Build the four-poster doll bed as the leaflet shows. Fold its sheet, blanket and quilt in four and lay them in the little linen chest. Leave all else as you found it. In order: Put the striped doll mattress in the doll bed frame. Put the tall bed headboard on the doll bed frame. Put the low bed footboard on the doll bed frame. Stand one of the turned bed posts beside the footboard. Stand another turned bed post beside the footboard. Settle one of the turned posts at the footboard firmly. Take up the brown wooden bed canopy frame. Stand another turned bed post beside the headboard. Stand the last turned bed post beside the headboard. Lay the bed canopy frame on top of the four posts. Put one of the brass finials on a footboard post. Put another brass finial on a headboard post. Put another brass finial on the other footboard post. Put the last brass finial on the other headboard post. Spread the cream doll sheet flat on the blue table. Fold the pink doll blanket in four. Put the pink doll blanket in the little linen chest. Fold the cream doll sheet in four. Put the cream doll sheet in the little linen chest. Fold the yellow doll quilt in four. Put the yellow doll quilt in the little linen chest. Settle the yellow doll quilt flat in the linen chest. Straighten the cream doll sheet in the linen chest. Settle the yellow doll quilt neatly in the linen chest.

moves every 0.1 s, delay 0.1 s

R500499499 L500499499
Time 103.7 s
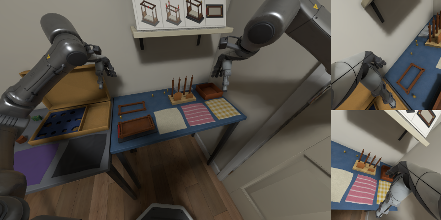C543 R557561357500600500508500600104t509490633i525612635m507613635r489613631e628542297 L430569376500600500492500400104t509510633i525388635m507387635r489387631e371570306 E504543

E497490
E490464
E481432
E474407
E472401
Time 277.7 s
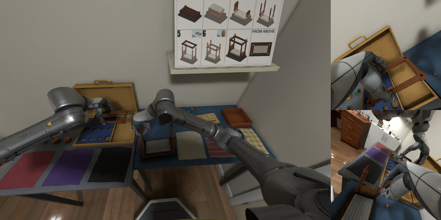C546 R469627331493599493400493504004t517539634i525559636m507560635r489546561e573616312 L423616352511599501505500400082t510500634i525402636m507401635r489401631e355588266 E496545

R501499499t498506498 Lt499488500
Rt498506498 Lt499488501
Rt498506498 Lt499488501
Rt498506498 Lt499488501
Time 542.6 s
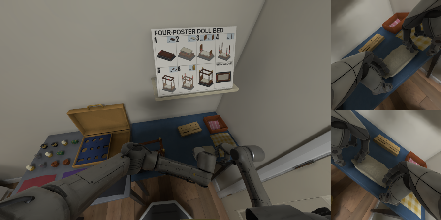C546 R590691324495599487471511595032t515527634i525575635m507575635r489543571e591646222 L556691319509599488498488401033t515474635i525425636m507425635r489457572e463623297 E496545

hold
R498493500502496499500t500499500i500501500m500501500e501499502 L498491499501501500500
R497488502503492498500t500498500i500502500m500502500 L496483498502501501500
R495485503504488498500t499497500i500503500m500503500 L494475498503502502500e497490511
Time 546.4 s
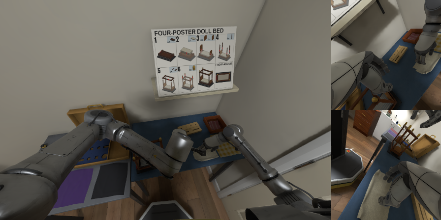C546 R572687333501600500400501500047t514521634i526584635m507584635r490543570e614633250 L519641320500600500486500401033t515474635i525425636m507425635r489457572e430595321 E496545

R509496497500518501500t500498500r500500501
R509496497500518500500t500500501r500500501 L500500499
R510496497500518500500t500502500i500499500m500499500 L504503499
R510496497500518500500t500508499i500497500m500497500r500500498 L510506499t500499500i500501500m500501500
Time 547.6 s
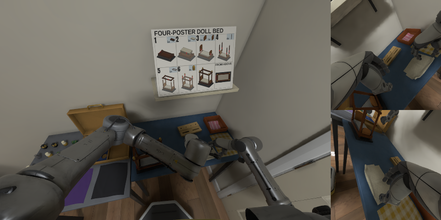C546 R583685330497600498428499569034t515528634i525578635m507578635r489543571e605640228 L538655321500600499491499400031t515473635i525426636m507426635r489457572e450603316 E496545

R507504496499518501500t500509498i500495499m500495499r500500498 L520527500e518510491
R507504496499518500500t500500501i500498500m500498500r500500501 L518529500500498498500e516511490
R506504495499517500500t500499500r500500501 L517530499500498497500e516512489
R505506496500516500500t500504499i500498500m500498500r500500499 L516529499
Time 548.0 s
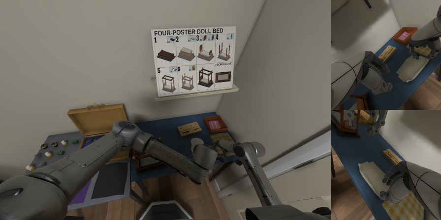C546 R587687328495600497448500585028t515531634i525574635m507575635r489543571e597643223 L547667321502600499494499400031t515473635i525426636m507426635r489457572e457607312 E496545

R503512497500513500500t500498500i500499500m500499500r501500500 L515529499501499498500
R502518498500509500500r500500501 L514531500500498498500
R501518498500505500500r500500501 L511532500500498498500
R500513499m500500501 L508532500500499498500
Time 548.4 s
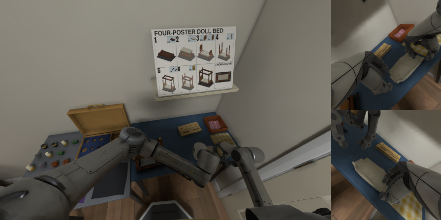C546 R588692328494600498463500593028t515529634i525573635m507574635r489543571e591645220 L553680321504600499496499400031t515473635i525426636m507426635r489457572e464613306 E496545

R499506499500501499500 L504529500501499498500
L503525499e504518482
R499499499 L501518499e502516484
L501513499500499499500e502510489
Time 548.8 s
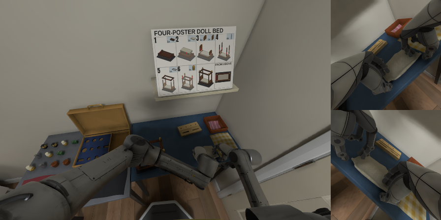C546 R588695327495600498464500593029t515528634i525573635m507574636r489543571e590646220 L556691321506600499497500400031t515473635i525426636m507426635r489457572e465619299 E496545

L500506499e502503496
hold
hold
hold
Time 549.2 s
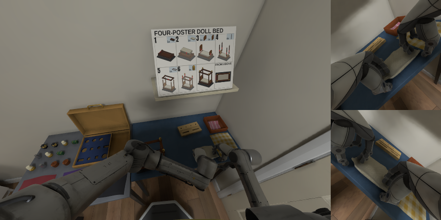C546 R588695328495600498464500593029t515528634i525573635m507574636r489543571e590646220 L556694321506600500498500400031t515473635i525426636m507426635r489457572e466620299 E496545

L499500500
Rt500501500i500499500m500499499 L499501500t500498500i500502500m500502500
Rt500503500m500498499 L499501500t500495499i500503499r500500499
Rt500508499i500497500m500496499r500500498 L499501500t500499500i500501500r500500499
Rt500501500i500501500m500500501r499500500 Lr500499500
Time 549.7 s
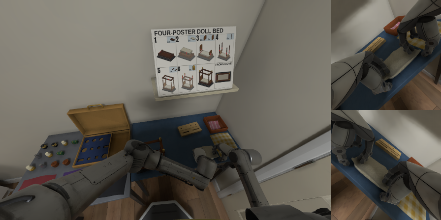C546 R588695328495600498464500593026t515530634i525572635m507572635r489543571e590646220 L556694322506600500498500400026t515470634i525428635m507428635r489457571e466620298 E496545

Rt500498500i500501500r500500501 Lt500501500r500500501
Rt500498500i500499500m500499500r500500501 L499499499t500498500i500502500m500501500
Rt500502500i500499500 Lt500496499i500503499r500500499
Rt501509498i500496499m500495498r500500498 Lt501491498i500505499m500504499r500500497
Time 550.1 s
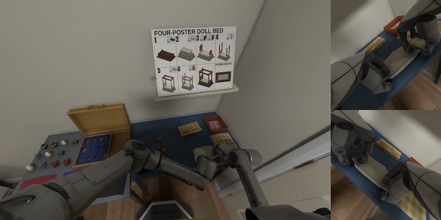C546 R588695328495600498464500593025t515531634i525572635m507571635r489543571e590646220 L556695322506600500498500400025t515470634i525428636m507428635r489457572e466620298 E496545

Rt500500501i500499500m500500501r501500500 Lt500499500i500501500m500501500r499500500
Rt500502500i500498500m500498500r500500499 Lr500500501
Rt499496501i500501501m500500501r500500501 Lt499502500i500499500m500500501
Rt500501500i500498500m500498500 Lt500494499i500503499m500503499r500500499
Rt500502500i500499500m500499500 Lt500498500i500503500m500503500r500500501
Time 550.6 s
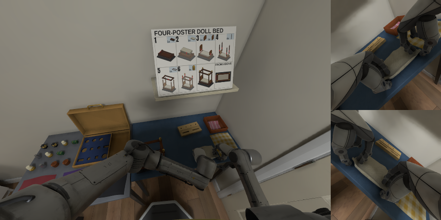C546 R588695328495600498464500593020t516533634i526570635m507568635r489543571e590646220 L556695322506600500498500400020t516467634i525431635m507430635r489456571e466620298 E496545

Rt501510498i499496499m500495498r500500498 Lt500499500i500501500m500502500r500500501
Rt500500501i500498500m500499500r500500501 Lt500492498i499504499m500505499r500500498
Rt500501500m500498500r500501500 Lt500500501i500502500m500502500r500500499
Rt500508498i500496499m499495499r500501498 Lt499501500i500500501
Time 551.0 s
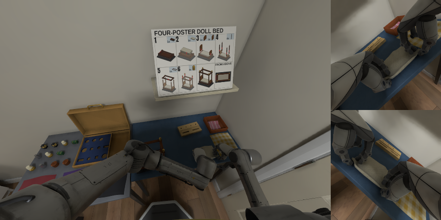C546 R588695328495600498464500593012t516537634i525567635m507565635r489543571e590646220 L556695322506600500498500400009t517460633i525435634m507435634r489456570e466620298 E496545

Rt500499500i500499500m500499500r500500501 Lt500494498i500503499m500504498r500500499
Rt500501500i500499500m500499500r500499501 Lt501483494i499509497m500509496r500500497
Rt500507498i500497499m500497499r500500499 Lt501483494i499509497
Rt501514495i499493498m500494497r500500497 Lt500490497r500500497
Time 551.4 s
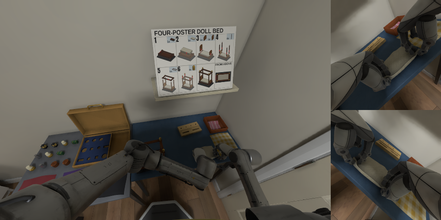C546 R588695328495600498464500593008t517540633i525565635m507563634r489543571e590646220 L556695322506600500498500400000t518453631i525439633m507441632r489456568e466620298 E496545

Rt501514495i499493498m500494497r500500497 Lt500491497m499504499r500500497
Rt500511496i499494499m500494498r500500497 Lt500489496i499507498m499505499r500500497
Rt500511495i499494498r500500497 Lt500489495m500506498r500499497
Rt500512495i499493498m499494498r500500497 Lt500488495i498508497m500506498r500499497
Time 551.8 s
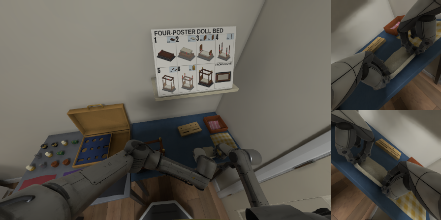C546 R588695328495600498464500593000t518548631i525561634m507559633r489544567e590646220 L556695322506600500498500400000t518452631i525439634m506442633r489456564e466620298 E496545

Rt501513494i499492497m499494497r500501497 Lt500488495i498509497r500499497
Rt501513494m499494497r500501497 Lt500488495r500499498
Rt501513494r500501497 Lt500487495m500506497
Rt501513495 Lt501487495r500498499
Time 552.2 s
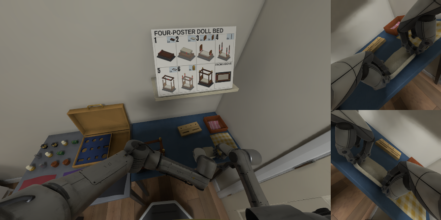C546 R588695328495600498464500593000t518548631i526561634m506558633r489545563e590646220 L556695322506600500498500400000t518453631i525439634m506443633r489455561e466620298 E496545

Rt501513495r500501498 Lt501487495
Rt501513495 Lt501487494i498510497m499507497
Rt501513494m500494497r500501499 Lt501487494
Rt501513494m500493497 Lt501486494
Rt501513494 Lt501486494
Rt501513494 Lt501485494
R499496499t501513494 L499496500t501485494m500507497
